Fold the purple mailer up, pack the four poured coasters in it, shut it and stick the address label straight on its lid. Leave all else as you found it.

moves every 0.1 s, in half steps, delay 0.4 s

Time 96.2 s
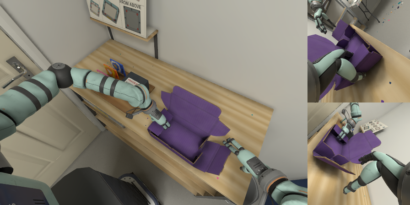C557 R563632281501592539453466582081t513490603i518588605m503587606e539625190 L500656320505599512416498554024t511477603i518439603m503441603e410594342

R529538450512516507500t500516501i500488500m500488500
R518554469514510508500m500488500e458540485
R507566488517504507500t500508500m500488500e453542505
R494568506518502508500t500503500i500494499m500495500
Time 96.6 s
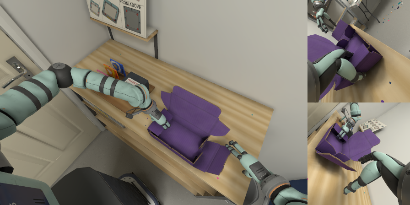C557 R565634277503591541457464583081t513492604i518586605m503588605e538626187 L500656320505599511416498554024t511477603i518439603m503441603e410594342

R472542525524500511500t500503500m500495500
R452514539528496511500t500505500i500497501m500500499
R451502541526492510500t501515498i500493500m500496499
R456498537525486512500t500501500i500498500m500499500
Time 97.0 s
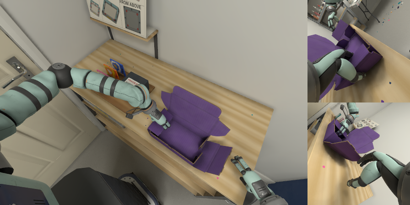C557 R569646271500585552465451580055t513507605i518575605m503574605e529634183 L500656320505599512416498554024t511477603i518439603m503441603e410595342

R457496535524482514500t500509499i500491499m500494500
R455496534524480514500t499493501i500503500m500499501
R460486530517480510500t500494500i500505500
R466476527509480508500t500493500i500508500m500502500
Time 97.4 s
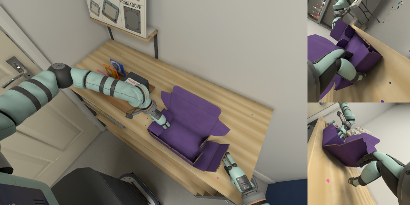C557 R559650280490573568467433567042t513515604i518568606m503571605e520640188 L500656320505599512416498554024t511477603i518439603m503441603e410594342

R467474525504476505500i500506500
R467476522500474500500i500505500
R466486515496472495500i501504500
R470498508490470490500
